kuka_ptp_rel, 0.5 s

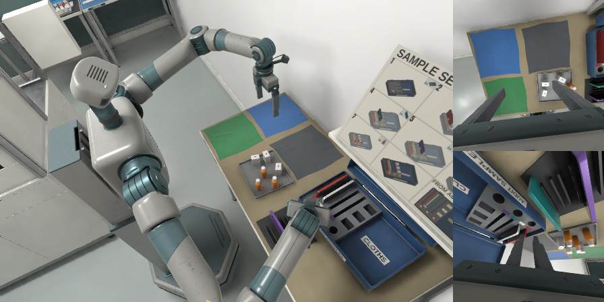R joints 13 70 -13 114 -95 57 -20, 576 -388 123, 49 48 -73, -70 71 0, 24. L joints 99 17 -87 87 98 -96 71, 630 29 269, 0 0 -100, 0 -100 0, 128. Torso joints 706. Base. Camera 239 -775 1078, 13 63 -77, 90 -40 -18

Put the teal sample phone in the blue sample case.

R: PTP_REL {A1 1.91, A2 -0.44, A3 0.10, A4 -6.06, A5 12.55, A6 8.13, A7 -20.96}
